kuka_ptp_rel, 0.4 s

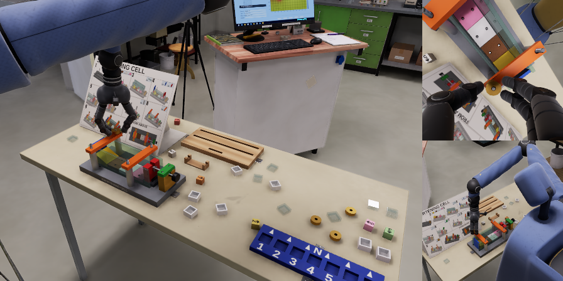R joints 104 30 -115 118 -65 5 41, 631 -78 133, -4 6 -100, -70 71 7, 33, tips 0 -29 177, 15 27 178, -15 27 178. Torso joints 786. Base. Camera -103 -865 727, 75 40 -53, 48 -88 2

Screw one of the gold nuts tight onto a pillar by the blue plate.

PTP_REL {A1 -0.05, A2 0.01, A3 0.01, A4 -0.08, A5 0.04, A6 0.06, A7 -0.55}
GRIP(26.1)
SET_thumb({thumb_x 0.0, thumb_y 6.3, thumb_z 0.4})
SET_index({index_x 0.0, index_y -6.0, index_z 0.3})
SET_middle({middle_x 0.0, middle_y -4.7, middle_z 0.1})
